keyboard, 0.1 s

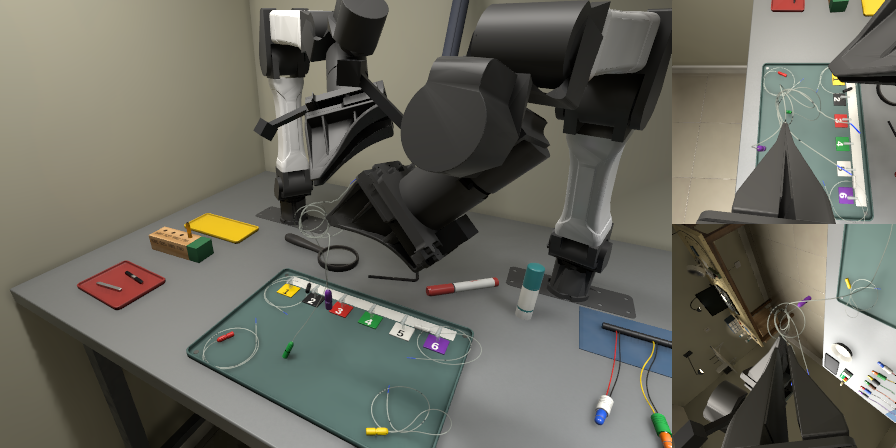R -24 156 433, 2 55 -83, 30 79 53, 9. L -2 178 366, -62 73 29, 59 18 79, 0. Camera 422, 0 46 89, 100 1 0

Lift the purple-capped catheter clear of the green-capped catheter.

R> d1 s2 i2 q1 j3
